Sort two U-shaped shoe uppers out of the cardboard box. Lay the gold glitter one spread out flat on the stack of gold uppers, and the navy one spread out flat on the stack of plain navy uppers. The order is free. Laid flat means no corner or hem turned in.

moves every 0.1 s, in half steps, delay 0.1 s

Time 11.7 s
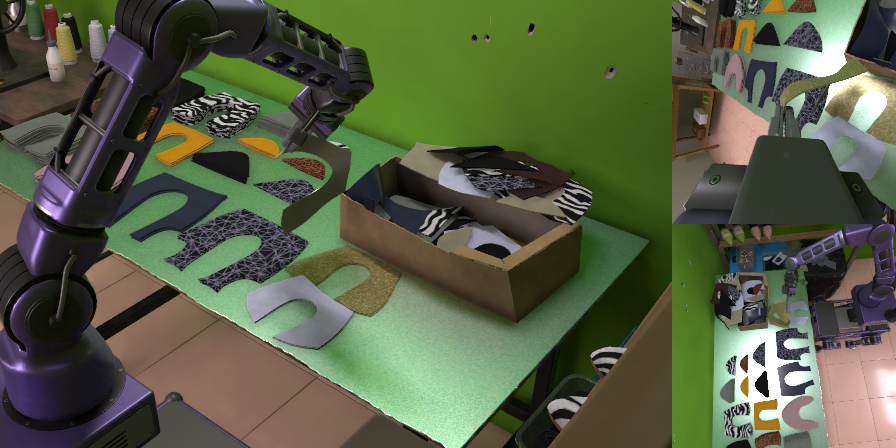C532 R477668574458576550573561470002e454580484

R494542497477478506500
R500550492475476506500
R511564483476480504500
R526574475480486500500
R538576468487496499500
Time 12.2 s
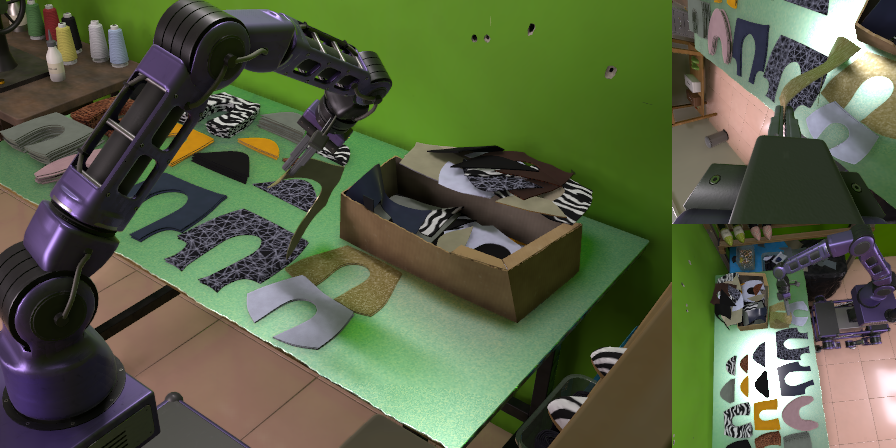C532 R478682571447581524576558471002e462593495

R548572461492502497500
R557568455494502497500
R560562455497502497500
R560560455496502496500
R558560456496502496500
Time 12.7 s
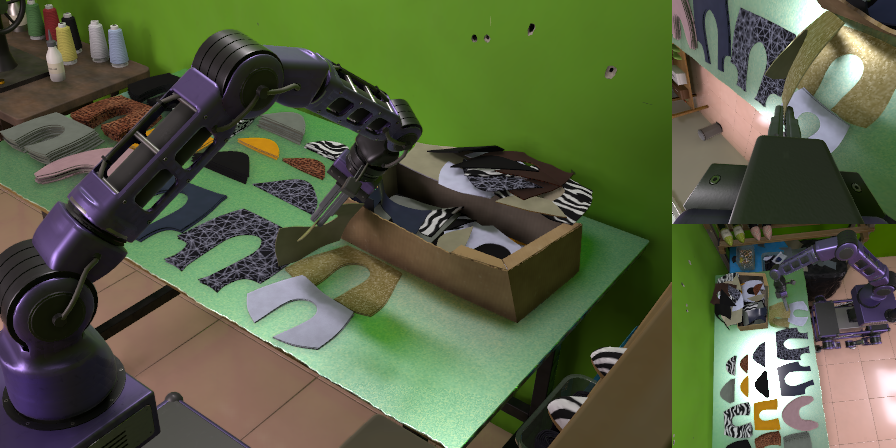C532 R491699561448584519577555467002e470601496

R557564458497502497500
R555566456497502497500
R545560463497502497500
R537552472497502497500
R531544477497502497500
